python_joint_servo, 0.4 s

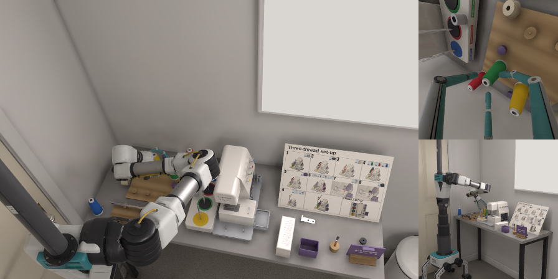R joints 74 27 -104 108 42 -103 17, 590 -143 871, 39 -47 -79, 41 86 -31, 58, tips 0 -35 200, 31 18 199, -30 18 200. Torso joints 403. Base. Camera -418 -512 2281, 63 11 -77, 6 -99 -9
arm.servo_j([1.287, 0.464, -1.815, 1.892, 0.742, -1.800, 0.296])
arm.gripper.move(0.058)
arm.move_thumb(0.000, -0.035, 0.200)
arm.move_index(0.031, 0.018, 0.199)
arm.move_middle(-0.030, 0.018, 0.200)
torso.move(0.403)
base.move(0.000, 0.000, 0.000)

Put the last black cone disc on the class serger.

arm.servo_j([1.317, 0.407, -1.723, 1.858, 0.853, -1.794, 0.308])
arm.gripper.move(0.027)
arm.move_thumb(0.000, -0.020, 0.200)
arm.move_index(0.015, 0.009, 0.199)
arm.move_middle(-0.018, 0.010, 0.200)
